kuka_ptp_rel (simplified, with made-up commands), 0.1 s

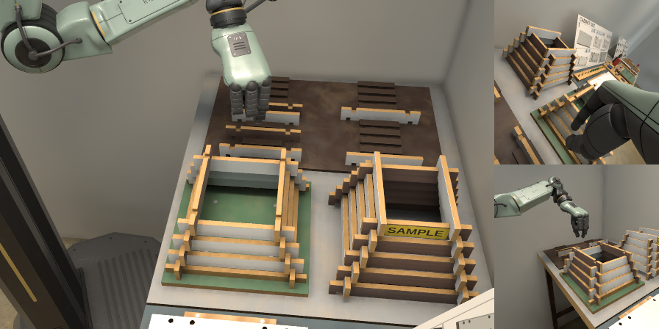R joints 5 -7 116 -40 -103 78, 417 -158 171, 2 -3 -100, -7 -100 3, 1, tips 19 41 149, 22 71 150, 8 51 88, -13 49 80. Torso joints 835. Base. Camera 160 -864 818, 22 65 -73, 94 -34 -2

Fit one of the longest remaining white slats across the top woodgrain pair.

PTP_REL {A1 -1.49, A2 0.90, A3 -3.64, A4 0.26, A5 -0.50, A6 8.48}
